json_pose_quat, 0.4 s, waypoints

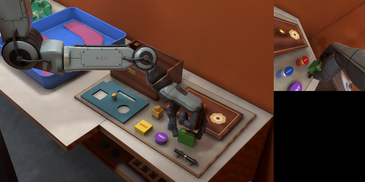R 429 -301 84, -16 -33 -93, 66 -73 15, 31, tips 20 22 149, 20 92 150, 8 52 79, -13 50 71. Camera -92 -892 891, 39 67 -64, 86 -51 0
{"arm": {"position": [0.429, -0.301, 0.084], "rotation": [0.132, 0.921, 0.340, -0.136], "gripper": 0.031, "thumb": [0.020, 0.022, 0.149], "index": [0.020, 0.092, 0.150], "middle": [0.008, 0.052, 0.079], "ring": [-0.013, 0.050, 0.071]}}

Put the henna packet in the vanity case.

{"arm": {"position": [0.429, -0.300, 0.093], "gripper": 0.016, "thumb": [0.021, 0.033, 0.148], "index": [0.021, 0.082, 0.149], "middle": [0.008, 0.053, 0.076], "ring": [-0.013, 0.051, 0.068]}}
